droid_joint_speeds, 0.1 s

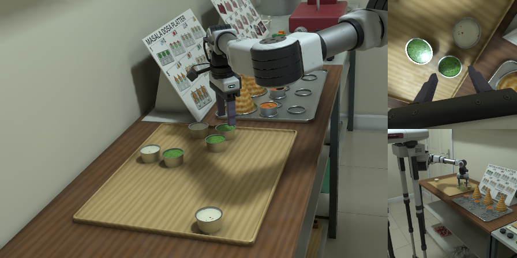R joints -59 88 97 120 95 85 -99, 657 -11 68, 0 -1 -100, 61 -80 1, 66. Torso joints 641. Base. Camera 267 1252 631, 33 -85 -41, -94 -32 -10

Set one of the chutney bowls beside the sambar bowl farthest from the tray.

[-0.02, 0.00, 0.00, 0.00, 0.00, 0.00, 0.02, 0.40, 0.000, 0.000, 0.000, 0.00]
